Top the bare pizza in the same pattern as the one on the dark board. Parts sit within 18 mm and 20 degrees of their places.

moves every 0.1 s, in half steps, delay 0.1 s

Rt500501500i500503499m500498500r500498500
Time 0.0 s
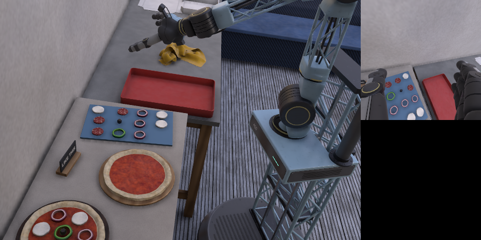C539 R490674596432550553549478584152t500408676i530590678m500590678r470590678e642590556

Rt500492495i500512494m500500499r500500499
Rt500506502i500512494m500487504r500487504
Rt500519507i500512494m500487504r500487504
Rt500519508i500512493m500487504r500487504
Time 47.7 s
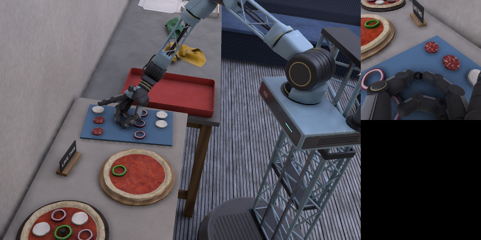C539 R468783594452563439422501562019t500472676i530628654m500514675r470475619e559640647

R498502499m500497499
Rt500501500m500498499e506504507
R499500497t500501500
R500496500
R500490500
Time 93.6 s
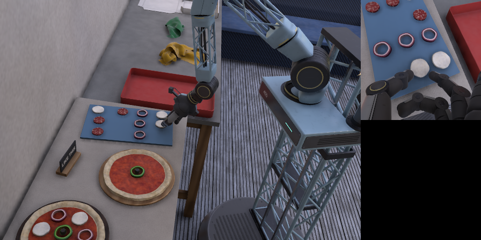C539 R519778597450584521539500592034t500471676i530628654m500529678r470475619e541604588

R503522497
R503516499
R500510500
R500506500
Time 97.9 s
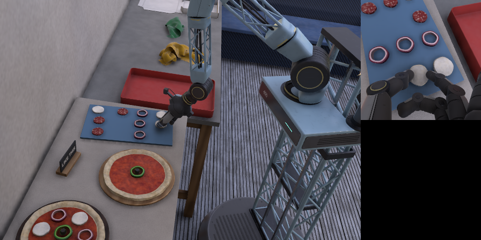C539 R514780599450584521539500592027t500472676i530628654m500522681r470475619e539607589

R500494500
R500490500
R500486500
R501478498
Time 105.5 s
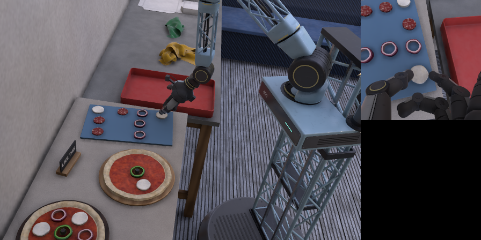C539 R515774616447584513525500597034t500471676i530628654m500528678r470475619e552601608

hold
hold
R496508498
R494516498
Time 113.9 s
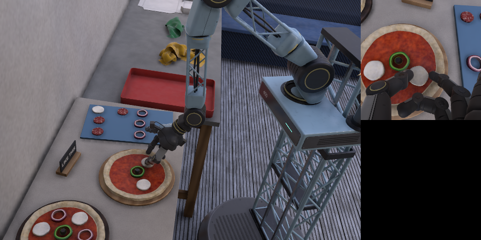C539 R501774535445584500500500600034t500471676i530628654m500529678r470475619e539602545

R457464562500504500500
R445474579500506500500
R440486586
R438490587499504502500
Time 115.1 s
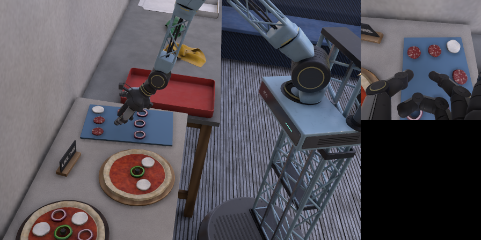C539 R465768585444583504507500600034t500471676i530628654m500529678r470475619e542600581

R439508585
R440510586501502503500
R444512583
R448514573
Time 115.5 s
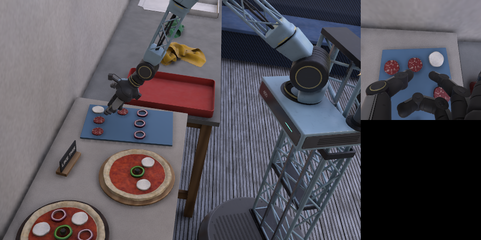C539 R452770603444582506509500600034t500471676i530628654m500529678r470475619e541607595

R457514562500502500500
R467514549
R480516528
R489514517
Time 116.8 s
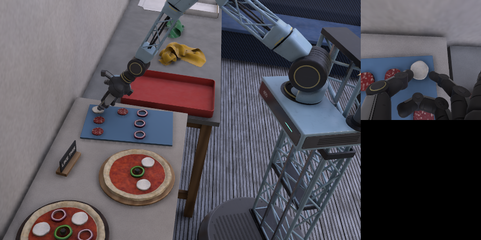C539 R444776616444582506510500599034t500471676i530628654m500529678r470475619e539618606

R515528495
R507524499
R503518499
R500512500
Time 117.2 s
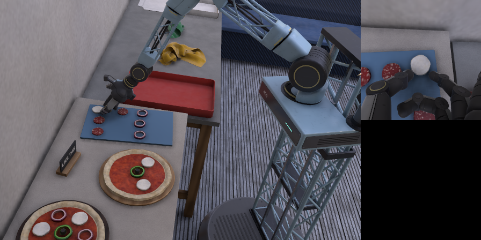C539 R446781615443582506510500599034t500471676i530628654m500529678r470475619e538621608

hold
hold
R497496501
R493488501
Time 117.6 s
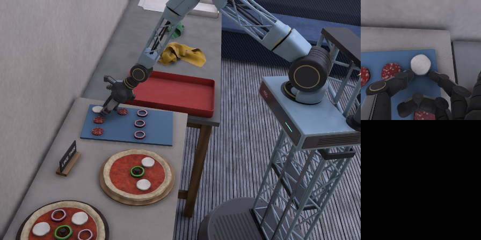C539 R446782615443582505510501599034t500471676i530628654m500529678r470475619e538622608

R477486503
R466488503
R469498502
R482502501
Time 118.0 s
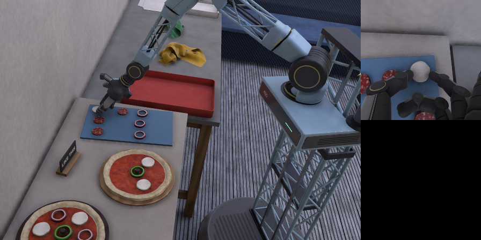C539 R441780615443582506510500599034t500471676i530628654m500529678r470475619e538622607

R493502501
hold
hold
hold
Rm500497501
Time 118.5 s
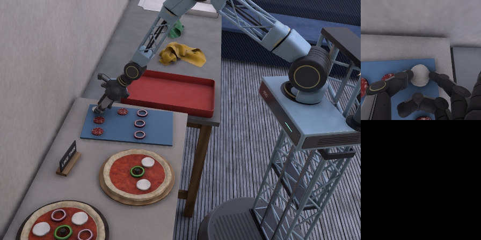C539 R440780616443582506510500599034t500471676i530628654m500529678r470475619e537623607

hold
Rm500497501
Rm500497501
Rm500496501
Rm500496500
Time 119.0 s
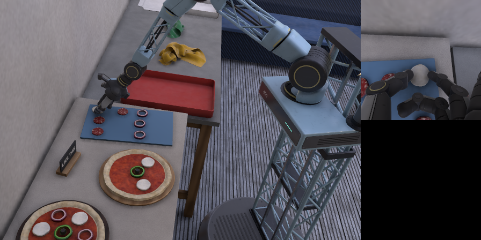C539 R440780616443582506510500599031t500471676i530628654m500526679r470475619e537623607

Rm500495500
Rm500495500
Rm500495500
Rt500501500m500495499
Rt500503500m500495499
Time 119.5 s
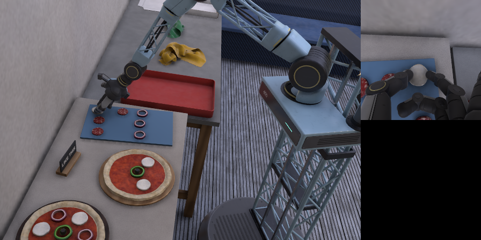C539 R440780616443582506510500599028t500470676i530628654m500521680r470475619e537623607

Rt500504499
Rt500505499
Rt500506498
R500500500t500507497
hold
R500498500
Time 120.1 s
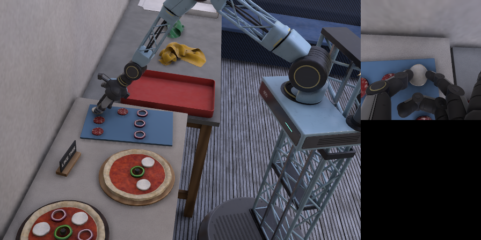C539 R440780616443582506510500599027t500471676i530628654m500521681r470475619e537623607

hold
hold
hold
R500498500
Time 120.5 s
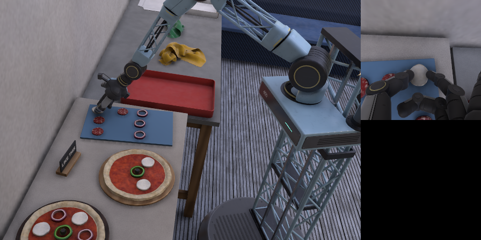C539 R440780616443582506510500599026t500472675i530628654m500522681r470475619e537623607

hold
R500498500
R500496500
R500494500
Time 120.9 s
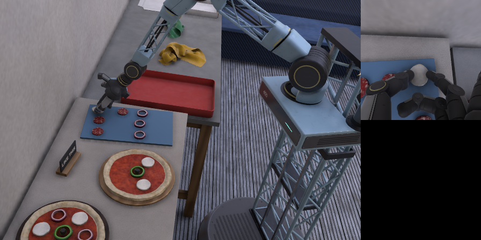C539 R440780616443582506510500599026t500473675i530628654m500522681r470475619e537623607

R500490500
R500484500
R501478498
R502474494
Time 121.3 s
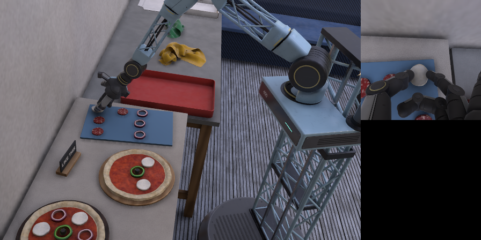C539 R440778616443582506510500599026t500473675i530628654m500522681r470475619e538621606

R505476489
R504480486
R502486490
hold
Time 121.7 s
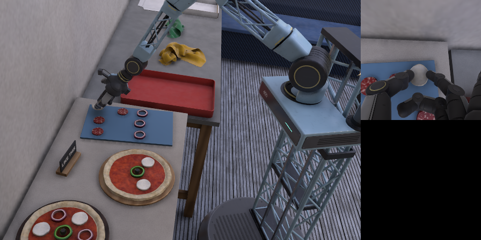C539 R440773614443582506510500599026t500473675i530628654m500522681r470475619e539617605

hold
hold
R505498487
R512494472e494486467
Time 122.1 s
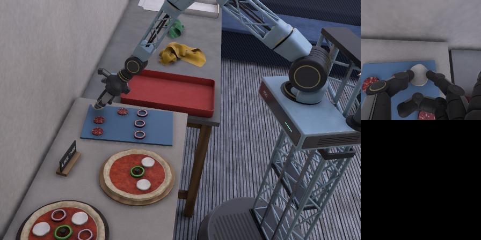C539 R441772613443582506510500599026t500473675i530628654m500522681r470475619e539616603

R518490451e492478451
R523488429502498501500e493472443
R529486415503496499500e495468435
R534486404501496498500e496466427
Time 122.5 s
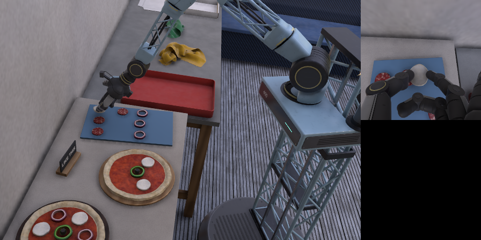C539 R444770604443582506510500600026t500473675i530628654m500522681r470475619e538612596

R535488400500496500500e497468425
R537490401500496500500e497472425
R535492400500494500500e499474424
R536492398501494498500
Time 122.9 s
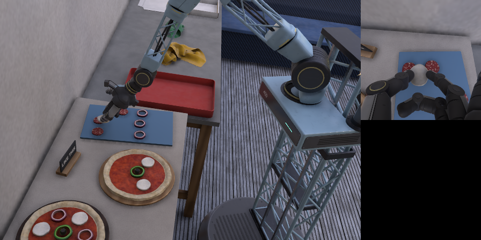C539 R453768581443582504506500600026t500473675i530628654m500522681r470475619e538604577

R536494398501494498500
R536494398500494500500
R535496400500494500500
R537498401500494500500
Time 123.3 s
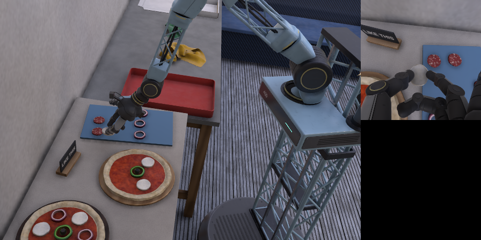C539 R461766559443582501502500600026t500473675i530628654m500522681r470475619e539600561

R536502398500494500500
R537506401
R534510404501496498500e505502420
R533514410501496498500e504506424
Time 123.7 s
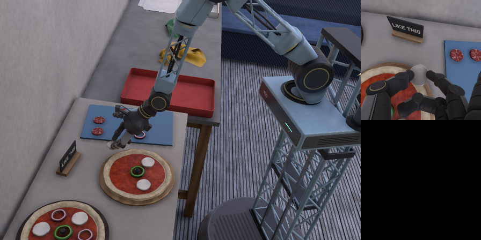C539 R468767541442582500498500600026t500473675i530628654m500522681r470475619e540599549

R528522423500496500500e499514435
R522528438e494522448
R514536460e488528467
R507534479e484530482
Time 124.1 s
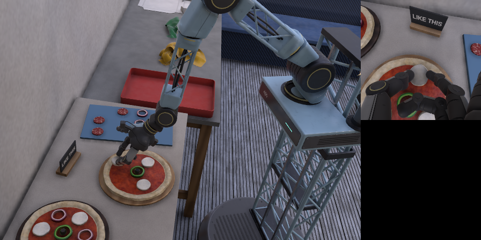C539 R474771524443582498496499600026t500473675i530628654m500522681r470475619e540602535

R504530491e485526494
R502518496e490516498
R502510501e494512500
Re497502501
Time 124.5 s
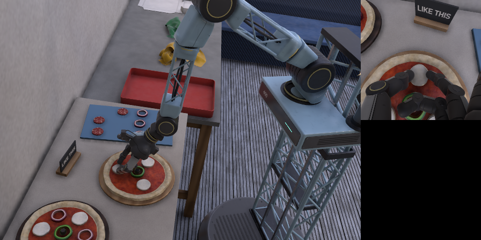C539 R475777521443582498496499600026t500473675i530628654m500522681r470475619e537608532

R500502500
Rt500497502
Rm500503500
Rt500497502m500505500
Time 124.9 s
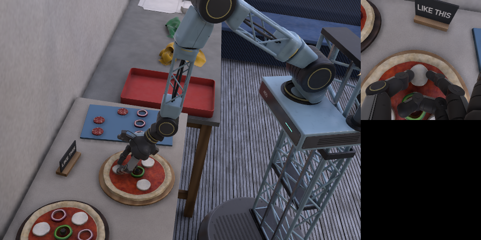C539 R475778521443582498496499600026t500472675i530628654m500522681r470475619e537608532

hold
Rt500500501m500505501
Rt500501500m500500501
Rt500503498m500498500
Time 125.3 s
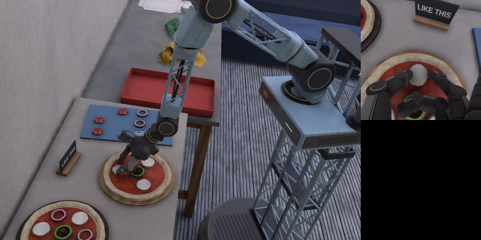C539 R475778521443582498496499600033t500470677i530628654m500526681r470475619e537608532

Rt500504497
Rt500503497
Rm500498500
Rt500501499m500497499
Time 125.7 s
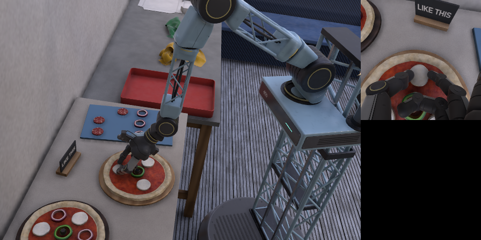C539 R475778521443582498496499600030t500472675i530628654m500526681r470475619e537608532

Rt500500501m500495499
Rt500499502m500494499
Rm500494499
R500498500t500500502
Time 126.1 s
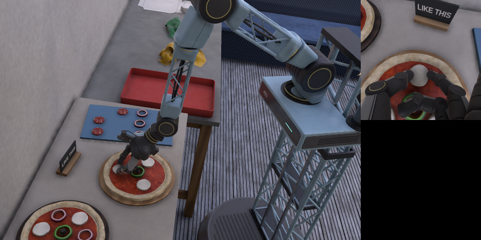C539 R475778521443582498496499600029t500471675i530628654m500523681r470475619e537608532

R500488500
R502474505
R508460523500502500500t500501499m500505501
R514454545498504499500t500501498m500506501
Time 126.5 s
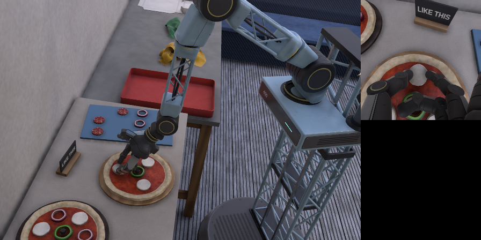C539 R475775521443582498496499600027t500470677i530628654m500521681r470475619e538606532

R521460574498506499500t500501498m500504500
R527474596500506500500m500503499e513470566
R532490605500506500500m500503499
R532498605
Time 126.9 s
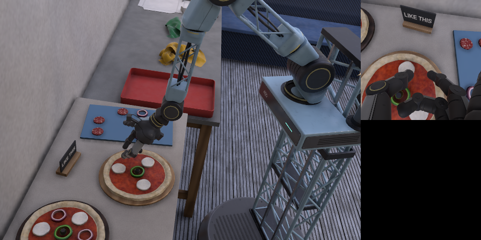C539 R479767536443582500500500600030t500471676i530628654m500525681r470475619e542598543

R533506607501504498500m500502499
R531510606500504500500t500500501
R532514600500504500500
R530518593m500499499e496514576
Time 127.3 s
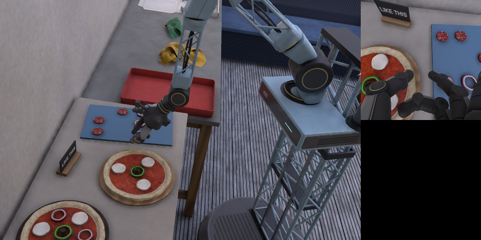C539 R486768558443582502503500600033t500471675i530628654m500528680r470475619e542597562

R524522577500502500500m500499499
R517522559500502500500m500499499
R511520537
R507518520
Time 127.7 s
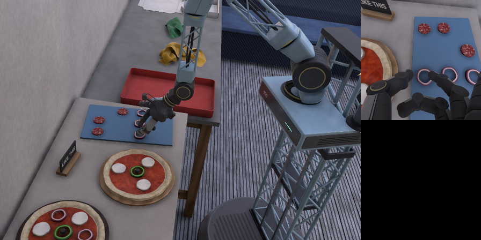C539 R491772575443582503504500600032t500471676i530628654m500527679r470475619e541600576

R503510508
hold
hold
R497508501
